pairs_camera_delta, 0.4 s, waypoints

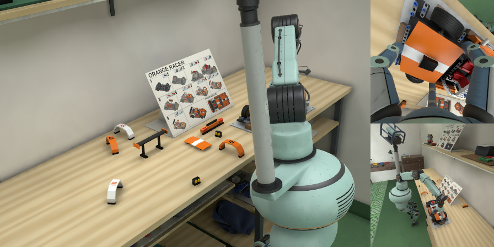R 471 -137 2092, 2 91 42, -68 32 -66, 126, tips 0 -70 147, 62 35 148, -62 36 147. Base. Camera 928, -5 -89 -45

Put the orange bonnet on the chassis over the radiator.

position x=+0 y=+1 z=+0 grip=+5 thumb thumb_x=+0 thumb_y=-3 thumb_z=+0 index index_x=+3 index_y=+2 index_z=+0 middle middle_x=-3 middle_y=+2 middle_z=+0 | base forward=+0 left=+0 turn_left=+0.0
